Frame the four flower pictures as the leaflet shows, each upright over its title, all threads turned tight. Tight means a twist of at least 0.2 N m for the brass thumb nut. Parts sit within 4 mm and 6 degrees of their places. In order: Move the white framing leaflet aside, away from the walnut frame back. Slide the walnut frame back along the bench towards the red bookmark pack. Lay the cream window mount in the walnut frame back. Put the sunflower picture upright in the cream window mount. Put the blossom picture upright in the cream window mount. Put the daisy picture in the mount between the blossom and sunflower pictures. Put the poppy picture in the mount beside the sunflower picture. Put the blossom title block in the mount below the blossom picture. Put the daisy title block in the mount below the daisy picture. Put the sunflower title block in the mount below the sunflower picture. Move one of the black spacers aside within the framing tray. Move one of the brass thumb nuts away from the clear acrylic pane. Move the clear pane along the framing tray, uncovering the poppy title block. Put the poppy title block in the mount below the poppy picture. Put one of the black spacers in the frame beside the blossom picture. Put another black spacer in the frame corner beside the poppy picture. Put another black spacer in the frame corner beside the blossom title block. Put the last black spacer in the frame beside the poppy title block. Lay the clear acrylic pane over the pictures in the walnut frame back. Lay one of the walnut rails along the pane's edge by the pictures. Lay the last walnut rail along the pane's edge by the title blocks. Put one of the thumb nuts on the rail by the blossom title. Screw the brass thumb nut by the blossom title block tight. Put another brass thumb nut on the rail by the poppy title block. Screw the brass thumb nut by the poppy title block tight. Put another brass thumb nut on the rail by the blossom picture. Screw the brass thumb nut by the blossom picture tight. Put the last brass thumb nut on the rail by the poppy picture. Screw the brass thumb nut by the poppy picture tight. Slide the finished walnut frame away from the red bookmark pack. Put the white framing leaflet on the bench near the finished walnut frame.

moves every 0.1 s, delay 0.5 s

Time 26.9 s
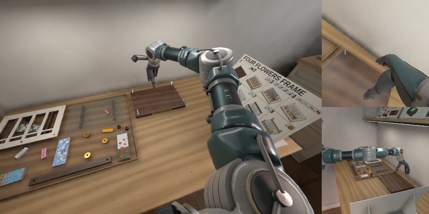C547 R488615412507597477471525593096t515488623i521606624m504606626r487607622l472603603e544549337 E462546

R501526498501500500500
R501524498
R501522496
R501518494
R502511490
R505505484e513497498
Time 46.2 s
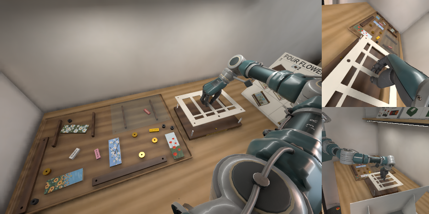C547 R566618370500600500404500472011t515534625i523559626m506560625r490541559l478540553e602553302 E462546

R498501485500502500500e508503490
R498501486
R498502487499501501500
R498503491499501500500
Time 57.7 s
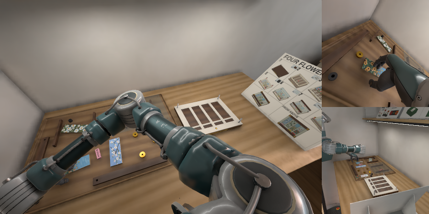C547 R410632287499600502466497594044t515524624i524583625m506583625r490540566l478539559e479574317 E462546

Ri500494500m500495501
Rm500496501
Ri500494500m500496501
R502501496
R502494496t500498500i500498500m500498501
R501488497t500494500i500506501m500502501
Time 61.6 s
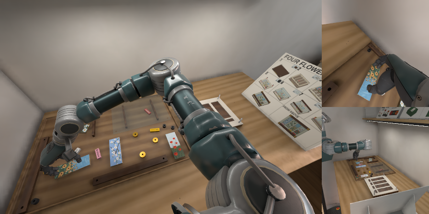C547 R413623292500600500415500447062t515508624i524586626m506586625r490540566l478539559e507556335 E462546

R502502504501460500500e466499482
R501502503501463500500e467498481
R501504503501467500500
R501506503501473500500
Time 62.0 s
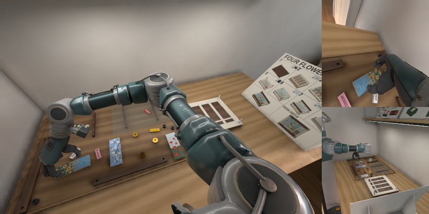C547 R414623293500600500449500414062t515508624i524586626m506586625r490540566l478539559e501567331 E462546

R501507502501479499500
R501505500501488499500
hold
hold
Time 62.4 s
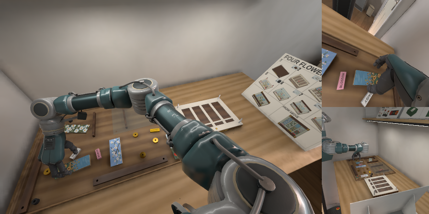C547 R415624295499600499513499401062t515508624i524586626m506586625r490540566l478539559e488567324 E462546

hold
R499507498t500502500
R497513498t500501500i500499500m500499500
R498516498
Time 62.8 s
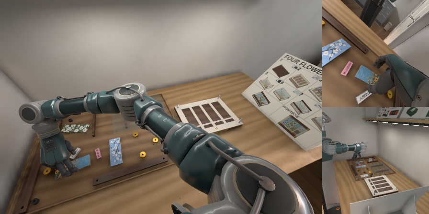C547 R415626296500600499543499409062t515508624i524586626m506586625r490540566l478539559e481568319 E462546

R499514498t500503500i500498500m500497500
R501511499t500505500i500495500m500495500
R501506499t500505500m500495500e500499499
R500503499t500504500i500495500m500495500
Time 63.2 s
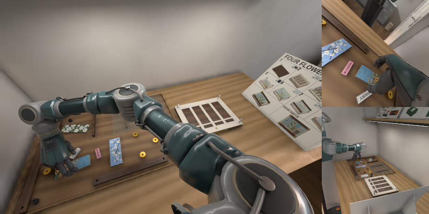C547 R415627296500600500543500410062t515508624i524586626m506586625r490540566l478539559e480568318 E462546

Rt500504500i500495500m500495500
R500502500t500504500i500495500m500495500
Rt500504500i500495500m500495500
Rt500504500i500494500m500495500
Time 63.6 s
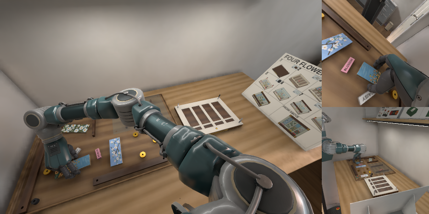C547 R415633296500600500543500410056t515511624i524583626m506583625r490540566l478539559e479572317 E462546

Rt500499500i500494500m500501500
Ri500494500m500501500
Rt500503500i499498500m500498500
R500502500t500509499i499496499m500495499r500501499l501500499
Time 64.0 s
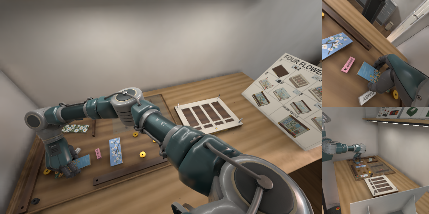C547 R414634296500600500543500410048t515514624i524578626m506577625r490540566l478539559e479571317 E462546

Rt501513499i499494499m500494499r500500497l501500497
R500501499t501513498r500500497
Rt501513498i500493499m500494499r500500497l501500497
Rr500500497
Rr500500497l501501498
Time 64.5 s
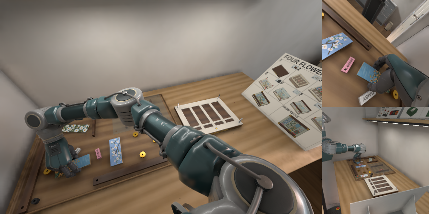C547 R414634296500600499543499409046t515514625i524575626m506576625r490540566l478539559e478571317 E462546

Rr500500497l500500498
R500500499
R500492499r500501498l500500498
R501481499
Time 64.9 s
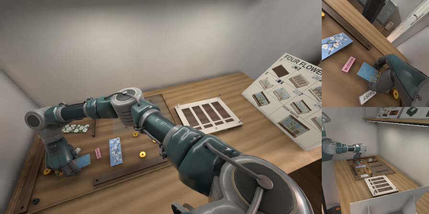C547 R414634296500600500543500409044t515516624i524574626m507574625r490540563l479539557e479571317 E462546

R503471500501503500500
R508467502500507500500m499493498r500501498l500501499
R518466507500515500500
R528469512500524500500e547485532
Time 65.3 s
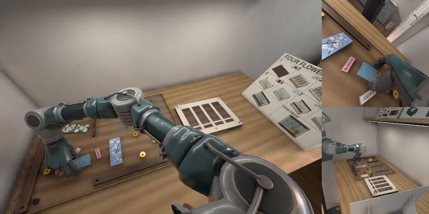C547 R414634296500600500542499409043t515516624i524574626m507574625r490540559l479539554e479571317 E462546

R538474517500533500500r499502499l500501499e566486536
R545480519499539500500e578490533
R547488521499541500500
R547493521500541500500
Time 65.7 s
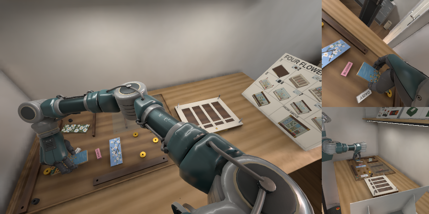C547 R416623297500600500538500408043t515516624i524574626m507574625r490541557l479540552e482566321 E462546

R546498520500541500500
R546499519499541500500e582494497
R546500520499541500500e578491490
R546500520499541499500e574491482
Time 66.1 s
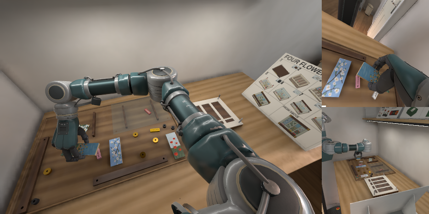C547 R431612304500600501494501400043t515516624i524574626m506574625r490543556l478541551e508560335 E462546

R546500520499541499500
R545498520500541500500
R546501520500541499500
R545499521500541499500
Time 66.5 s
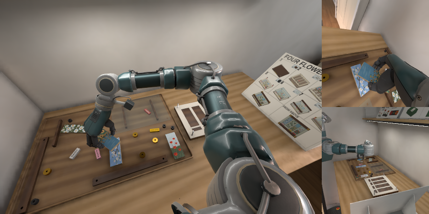C547 R450611313500600500438500422043t515516624i524574626m506574625r490543556l478541551e544559338 E462546

R545500520500541499500
R545500520500541500500
R545499521500541500500e536500462
R546499521500541499500e529501465
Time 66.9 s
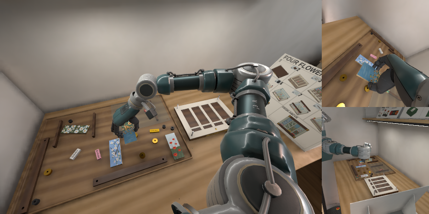C547 R470612322500600499404500472043t515516624i524574626m506574625r490543556l478541551e573556328 E462546

R546500521500541499500e523500470
R545500521500542499500e518499474
R545500521500542499500
R546500521500541499500
